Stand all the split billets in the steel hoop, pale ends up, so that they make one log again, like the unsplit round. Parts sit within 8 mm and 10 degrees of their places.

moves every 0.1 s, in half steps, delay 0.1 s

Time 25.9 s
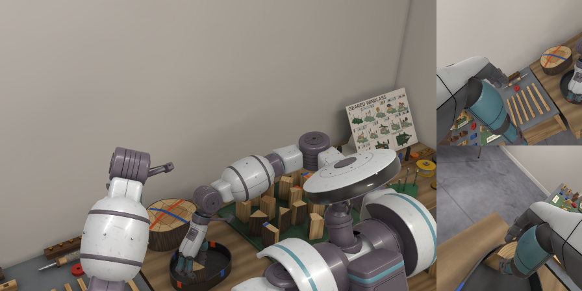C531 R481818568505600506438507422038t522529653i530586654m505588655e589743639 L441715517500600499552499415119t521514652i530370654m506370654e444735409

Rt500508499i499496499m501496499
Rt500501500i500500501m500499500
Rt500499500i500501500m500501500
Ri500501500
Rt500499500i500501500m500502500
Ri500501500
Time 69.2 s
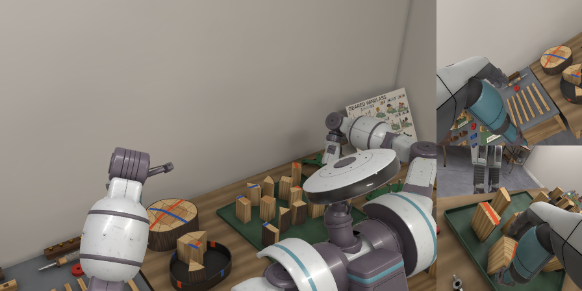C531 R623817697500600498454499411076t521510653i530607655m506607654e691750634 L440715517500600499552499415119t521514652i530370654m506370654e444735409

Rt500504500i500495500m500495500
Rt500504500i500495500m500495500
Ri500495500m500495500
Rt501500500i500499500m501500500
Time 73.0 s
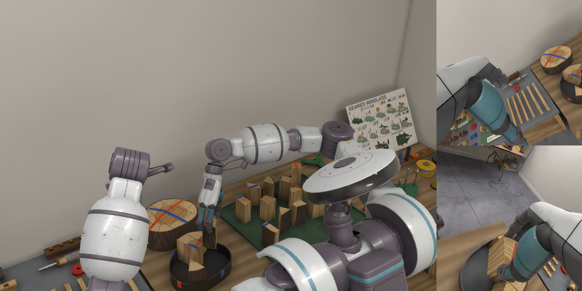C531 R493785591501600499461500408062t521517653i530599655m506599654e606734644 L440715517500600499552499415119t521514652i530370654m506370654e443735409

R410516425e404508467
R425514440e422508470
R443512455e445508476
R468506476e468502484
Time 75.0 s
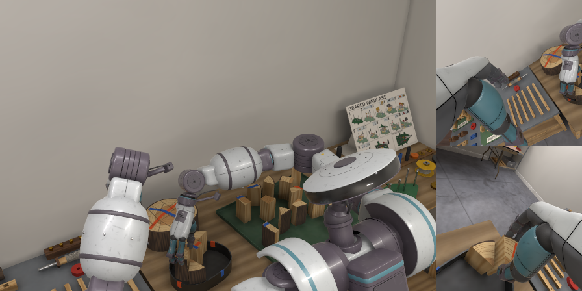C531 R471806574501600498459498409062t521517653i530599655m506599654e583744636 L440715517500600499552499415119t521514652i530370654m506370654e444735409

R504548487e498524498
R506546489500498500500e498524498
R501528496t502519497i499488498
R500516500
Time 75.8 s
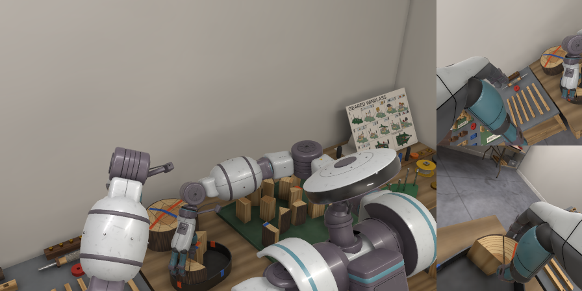C531 R472817572501600498460499408062t522516653i530598654m505598654e583750636 L440715517500600499552499415119t521514652i530370654m506370654e444735408

R503502496500498500500
R505502495
R505502497500498500500
R502504498
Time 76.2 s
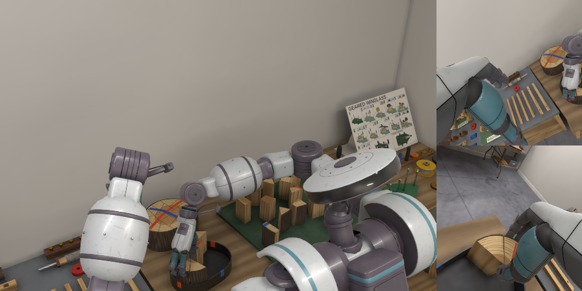C531 R472817572500600498461499408062t522516653i530598654m505598654e583750636 L440715517500600499552499415119t521514652i530370654m506370654e444735408

hold
hold
Rt500510500i500494500m500497500
Rt500499500i500499500m500499500
Ri500501500m500501500
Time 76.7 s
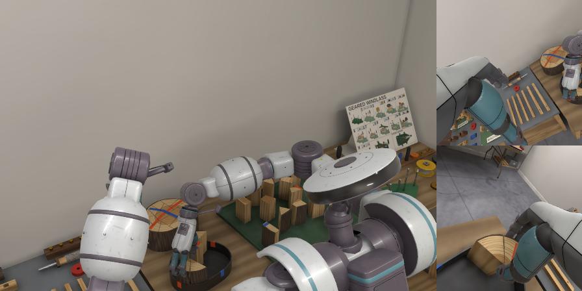C531 R473817572500600499461499408062t522516653i530598654m505598654e583750636 L440715517500600499552499415119t521514652i530370654m506370654e444735408

hold
Rt500500499i500501500m500502500
Rt500499500i500502500
Rt500497500i500504500m500504500
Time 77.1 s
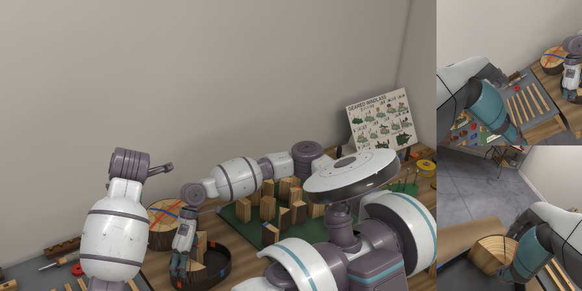C531 R473817572500600498461499408065t522514653i530599654m505600654e583750636 L440715517500600499552499415119t521514652i530370654m506370654e444735408

Rm500503500
hold
Rt500500501
Rt500501500
Rm501500500
R500484500
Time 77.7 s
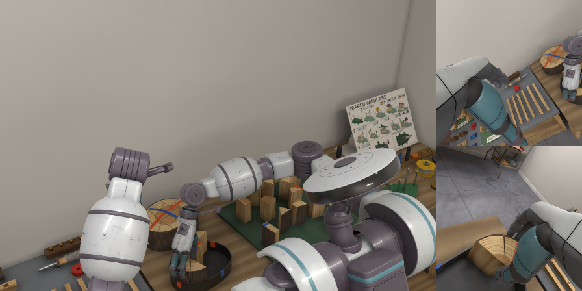C531 R473818572501600498461499408071t522511653i530603654m505603654e583751636 L440715517500600499552499415119t521514652i530370654m506370654e444735408

R500452500e502470502
R507426505500512500500e518448511
R520418514502528500500e543434520
R547436535502546500500e585434534
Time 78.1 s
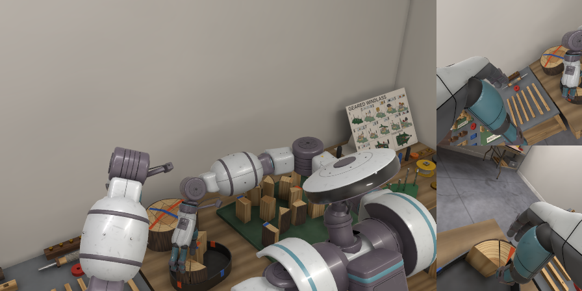C531 R473809572500600498459499409070t522512653i530603654m506603654e584745637 L440715517500600499552499415119t521514652i530370654m506370654e444735409

R577460560500558500500e627430541
R602486577498562500500e648432537
R607494584500564500500
R607498582500564500500
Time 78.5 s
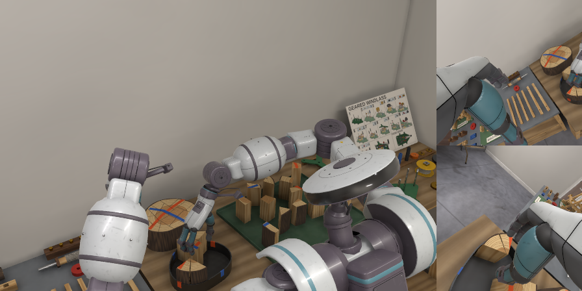C531 R487800583500600499428500431070t522512653i530603654m506603654e607730644 L440715517501600499552499415119t521514652i530370654m506370654e444736409

R606502580500564498500e646446504
R603500581500564498500e637450494
R603498581500566498500e636464488
R605500582500566498500e629482482
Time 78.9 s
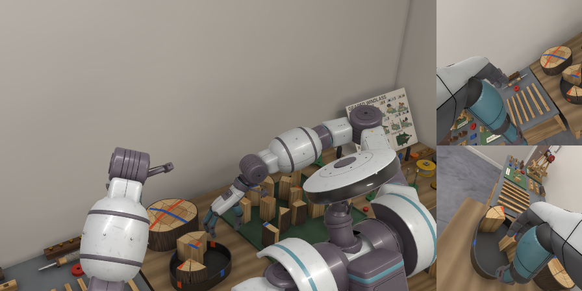C531 R509799600500600500404500471070t522512653i530603654m506603654e638719645 L440715517501600499552499415119t521514652i530370654m506370654e444735408

R605500582502564500500e628498478
R605502582502564500500e622514475 Le500500502
R603500583502566498500e614522474
R603500583502566498500e603520470 Le503494496
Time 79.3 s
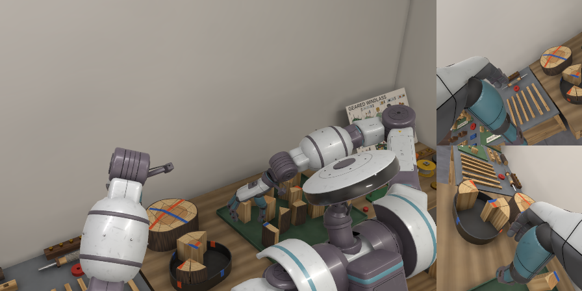C531 R531800617499600500402499517070t522512653i530603654m506603654e666719641 L440716517501600499552499415119t521514652i530370654m506370654e443736409

R605508582502566498500e597524467
R600514579500562498500e581530468
R590508577502558498500e568522470
R578512565503550496500e553518477
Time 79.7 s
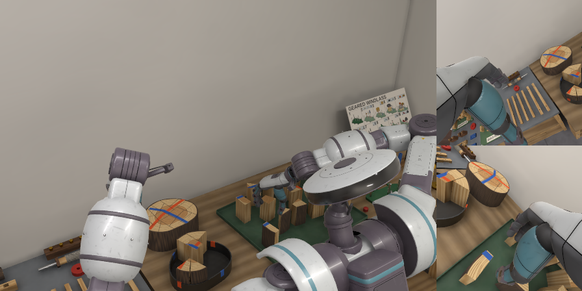C531 R553800634498600501420498560071t522512653i530603654m506603654e687724634 L440715517500600499552499415119t521514652i530370654m506370654e444735409

R562514550501540496500e533516484
R541510534500528498500e520508489
R517508517
hold
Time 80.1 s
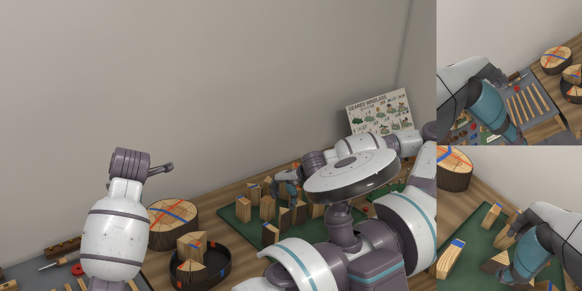C531 R566803644498600501441498581071t522512653i530603654m506603654e697727630 L441715517500600499552499415119t521514652i530370654m506370654e444735408

hold
R500500500
R502508502t500504500i500496500m500497500
R501522504t500506500i500495500m500495500
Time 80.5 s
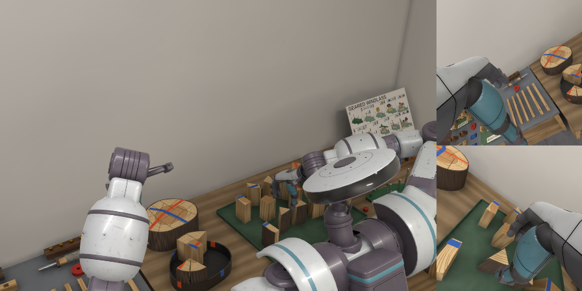C531 R566803645499600502442498581071t522512653i530603654m506603654e696727630 L440715517500600499552499415119t521514652i530370654m506370654e444735408

R501536506i500495500
R501540506t499505500i500495500m500495500
R499540504t499504500i500495500m500495500
R500536502
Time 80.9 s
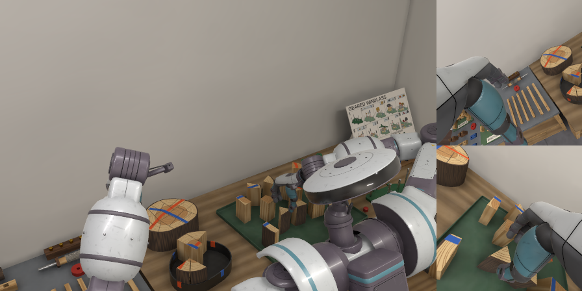C531 R567808646499600502442498581061t522517653i530598654m506599654e696730630 L440715517500600499552499415119t521514652i530370654m506370654e444735408

R500532500t500501500i500499500m499500500
R500524500t501506500i500496500m500499500e497502504
R500516500t500501500i500499500
Rt500504500i500497500m500498500
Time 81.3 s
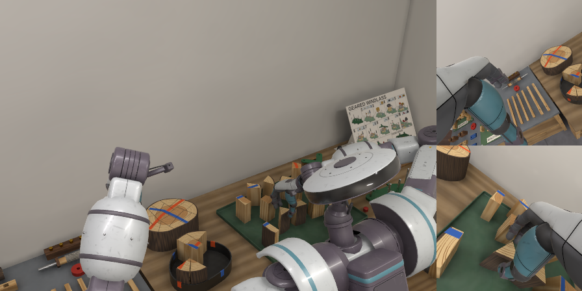C531 R567816646499600502442498581053t521521653i530594654m506595654e695733631 L440715517500600499552499415119t521514652i530370654m506370654e444735409

Rt500499500i500501500m500499500
hold
hold
Rt500503500i500496500m500497500
Rt500504500m500496500
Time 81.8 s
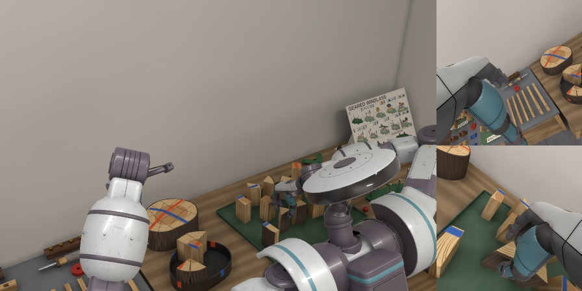C531 R567817646499600502442498581050t521523653i529593654m506594654e695732632 L440715517500600499552499415119t521514652i530370654m506370654e443736409

Rt500504500i500496500m500496500
Rt500504500i500496500m500496500
Rt500503500i500496500m500496500
Rt500503500i500496500m500496500
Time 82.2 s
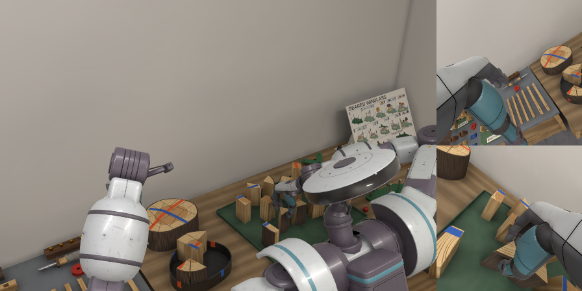C531 R567817646499600502442498581040t522527653i529588654m506588654e695732632 L440715517500600499552499415119t521514652i530370654m506370654e443736409

Rt500503500i500496500m500496500
Rt500504500i500496500m500496500
Rt500499500i501500500m500501500
Rt500506499i500497499m500499499
Rt501513497i500493498m500497498
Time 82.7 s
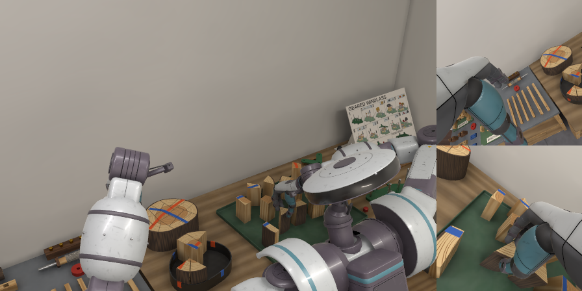C531 R567817646499600502442498581035t522529653i530584655m506585655e695732632 L440715517500600499552499415119t521514652i530370654m506370654e443736409

Rt501518496i499490497m500494498
R500482500t501513497i500492498m500495499
R500448500t500510498i500494499
R500408500t500510498i500493499m501494499
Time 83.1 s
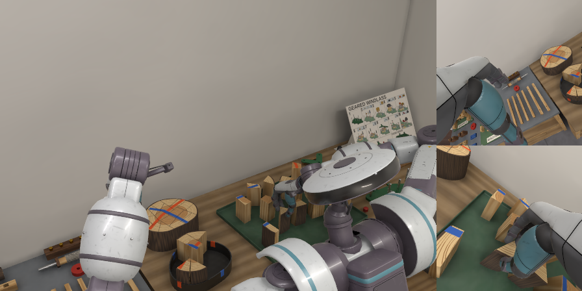C531 R567817646499600502442498581032t522532653i530582654m505585654e695732631 L440715517500600499552499415119t521514652i530370654m506370654e443736409

R500382498e515456484
R497384495500492498500t500512497i499493498e511454486
R489408494500480498500t501514497i499492498m501494498e510462488
R476442488500464498500t501515497
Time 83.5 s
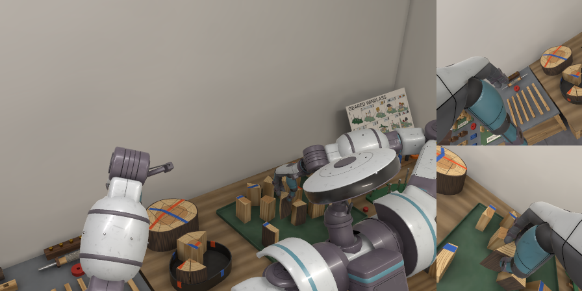C531 R566794646499600502440498580031t521532653i530581654m505584654e698725628 L440715517500600499552499415119t521514652i530370654m506370654e444735408

R455458478500446498500t502516497i499490498m501493498
R438474471500434498500
R429488465498428498500e457482523
R425496462498426500500e446484527
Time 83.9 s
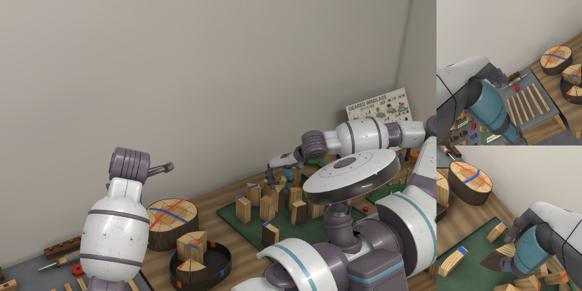C531 R558785642500600503416499555030t521532653i530581655m505584654e695721629 L440715517500600499552499415119t521514652i530370654m506370654e443736409

R424500460498424500500e431490532
R424504460498424500500e422502537
R423502462498424500500e412508539
R423502462496424499500e404514540
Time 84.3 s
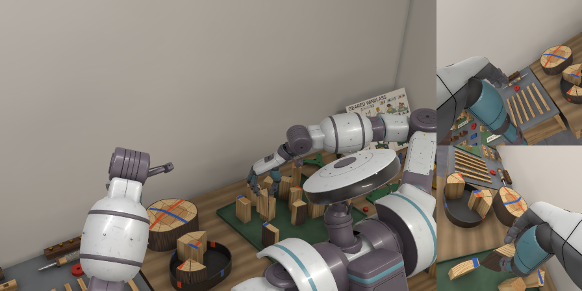C531 R543784634501600502400501504030t521532653i530581655m505584654e682718636 L440715517500600499552499415119t521514652i530370654m506370654e444735409

R424502460496424499500
R424502460496424499500
R424502460498424498500e372532532
R424502460498426498500e364528524
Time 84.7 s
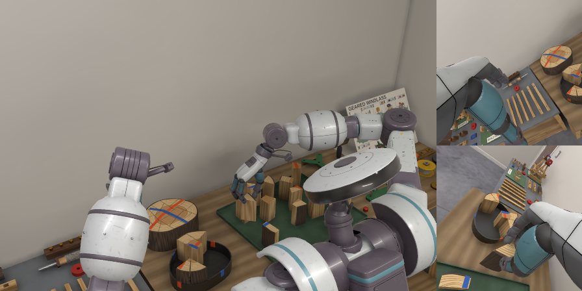C531 R528784625501600501413501451030t521532653i530581655m505584654e660723643 L440715517500600499552499415119t521514652i530370654m506370654e444735408

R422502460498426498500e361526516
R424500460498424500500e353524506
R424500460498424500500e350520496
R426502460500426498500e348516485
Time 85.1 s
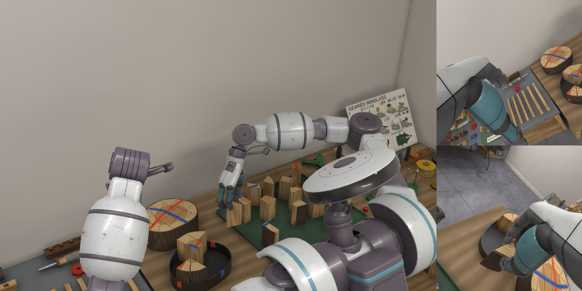C531 R512784617501600500451501413030t521532653i530581655m505584654e631728647 L440715517500600499552499415119t521514652i530370654m506370654e444735409

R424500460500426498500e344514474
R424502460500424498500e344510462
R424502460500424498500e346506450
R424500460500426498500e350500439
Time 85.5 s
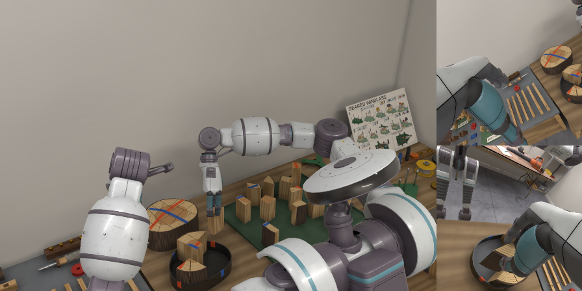C531 R496784609501600499503499400030t521532653i530581655m505584654e599732642 L440716517500600499552499415119t521514652i530370654m506370654e443735409

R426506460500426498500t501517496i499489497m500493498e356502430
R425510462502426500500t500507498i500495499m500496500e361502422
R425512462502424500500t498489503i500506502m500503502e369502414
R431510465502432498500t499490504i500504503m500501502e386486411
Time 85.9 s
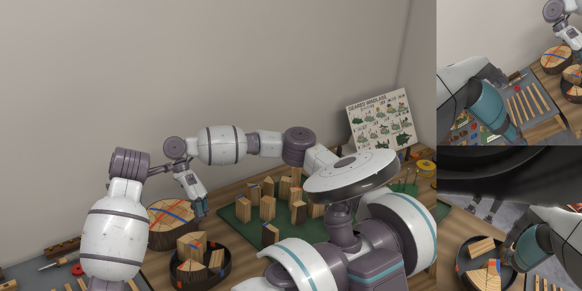C531 R481785600502600498554497416003t523550649i529570652m506576652e570733628 L440715517500600499552499415119t521514652i530370654m506370654e444735409

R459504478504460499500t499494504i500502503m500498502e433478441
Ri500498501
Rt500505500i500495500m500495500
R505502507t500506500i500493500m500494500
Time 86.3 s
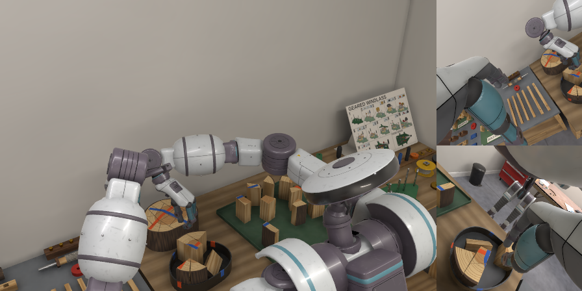C531 R471786595503600499578497437013t522541653i529573655m506576655e554731616 L440716516501600499552499415119t521514652i530370654m506370654e444735408

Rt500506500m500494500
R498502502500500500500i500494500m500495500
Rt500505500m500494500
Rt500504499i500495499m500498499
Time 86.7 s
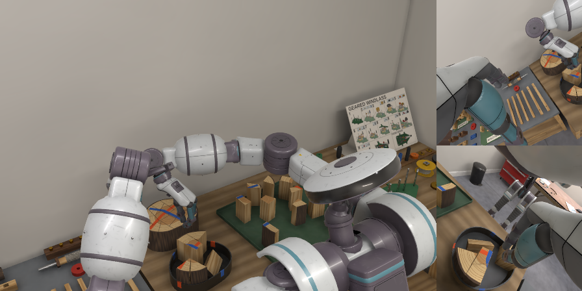C531 R472786596503600500578498437000t522548654i529567655m506569655e555731616 L440715517500600499552499415119t521514652i530370654m506370654e444735408

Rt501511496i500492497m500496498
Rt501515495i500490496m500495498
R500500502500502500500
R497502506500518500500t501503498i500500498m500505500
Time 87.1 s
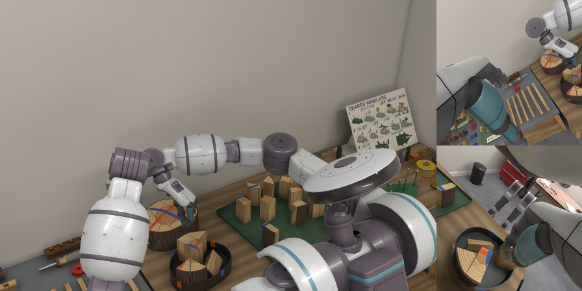C531 R472786596503600500578498437000t521551653i530564655m506564653e555731616 L441715517500600499552499415119t521514652i530370654m506370654e444735408

R496504513500536500500t500484500i500517500m500518502
R494504521502554500500t501477501i501530501m500525502e530504526
R493504527502566500500t500471501i500524501m500524501e539504533
R492500531502572502500i500516500m500515500e550504541
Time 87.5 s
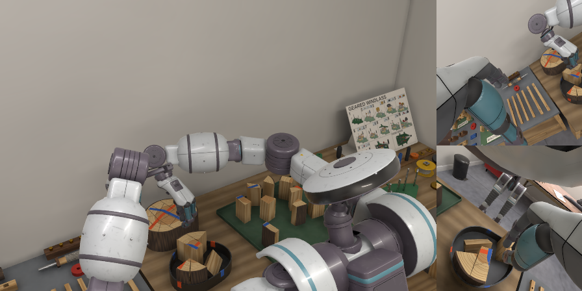C531 R471787598503600500561498421017t521541653i530578655m506578655e558732619 L440716517500600499552499415119t521514652i530370654m506370654e444735408

R492502531500574502500m500508499e557506545
R490498531502574502500t500497500i499502499e561498543
R491498529502574502500e566494542
R491498529501574504500e574488542
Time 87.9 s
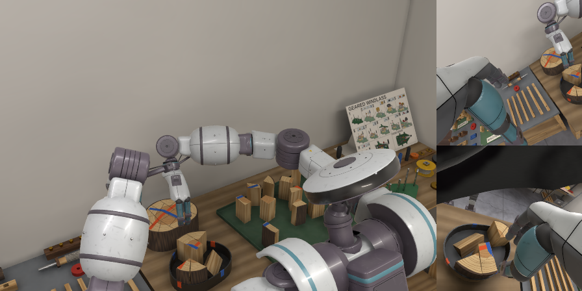C531 R469787604503600501520500402051t521522653i530594655m506593655e568732627 L440715517500600499552499415119t521514652i530370654m506370654e444735409

R492498531499576504500e574482540
R492500531499576504500
R490500531501574504500
R491500529502574502500e567466524
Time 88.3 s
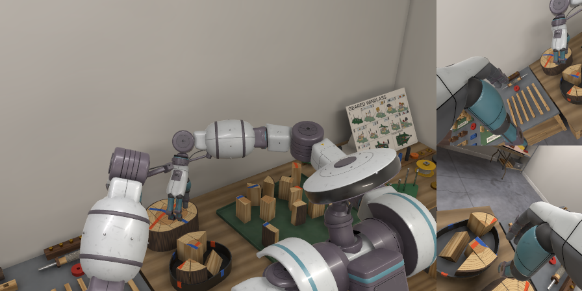C531 R467787611503600501461502408051t521522653i529594654m506594654e582729635 L440715517500600499552499415119t521514652i530370654m506370654e444735408

R491500529502574502500e562454517
R491500529501574504500e557442510
R491502529501574504500e543426499
R493508525501574504500
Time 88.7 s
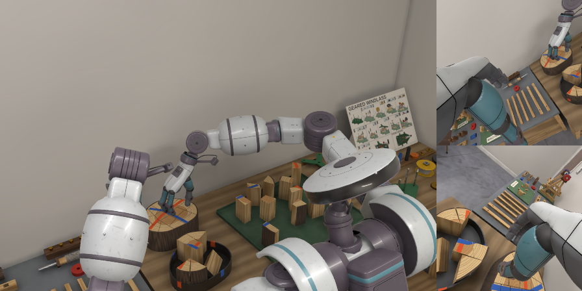C531 R465787617502600501419502441051t521522653i529594654m506594654e594720638 L440715517500600499552499415119t521514652i530370654m506370654e444735408

R494516523502574502500
R495520519504570503500e488388455
R493522515504564503500e469376436
R496520511504558503500e451378420
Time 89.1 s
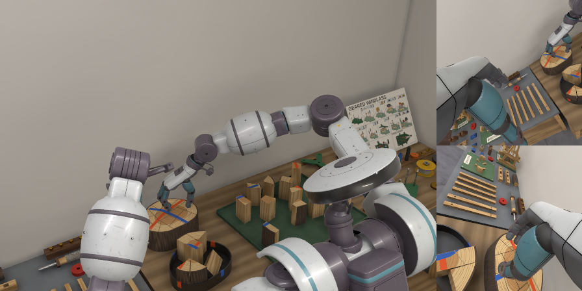C531 R463790623502600501401502490051t521522653i529594654m506594654e596701633 L441715517500600499552499415119t521514652i530370654m506370654e444735408

R496520509502554502500e436386405
R498520510502552500500e428404400
R500522510502552500500e436434415
R500520510504552501500e451468445
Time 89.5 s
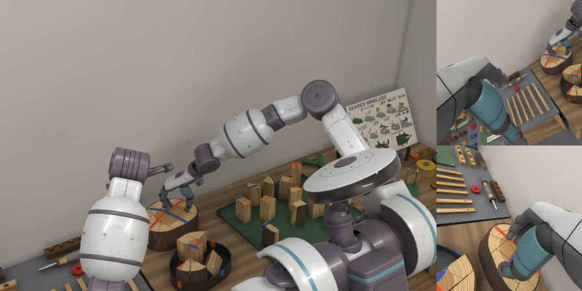C531 R462794625500600500404500529051t521522653i529594654m506594654e584680616 L440715517500600499552499415119t521514652i530370654m506370654e444735408

R498522510504554501500e464500475
R498524512504560501500e475528504
R496526511504566503500e478550522
R496526509502562502500e480562531
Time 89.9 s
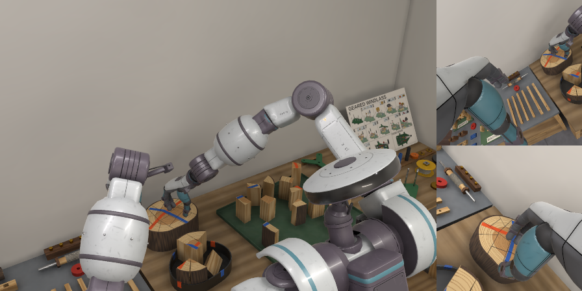C531 R462798627500600501420499559051t521522653i529594654m506594654e577678611 L440716517500600499552499415119t521514652i530370654m506370654e444735409

R495520505502550500500e483562529
R498514502502530498500e487542518
R500506500502512498500e493518507
R500498500
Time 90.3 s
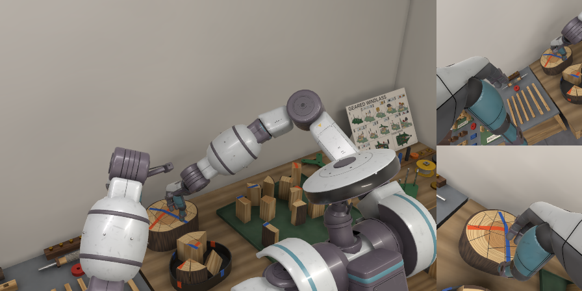C531 R461803628499600501450498587051t521522653i529594654m506594654e574690616 L440716517500600499552499415119t521514652i530370654m506370654e444735409

hold
R500498500
R506474503e522500514
R511440506e547506533
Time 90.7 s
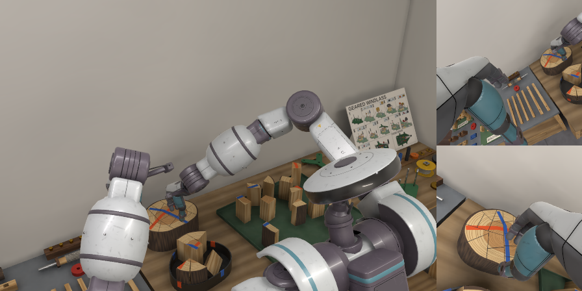C531 R461803628500600502451498587051t521522653i529594654m506594654e574690616 L440715517500600499552499415119t521514652i530370654m506370654e444735408

R531416518e576518554
R554412530e595514558
R561428535e586500542
R552448530500500500500e563488521
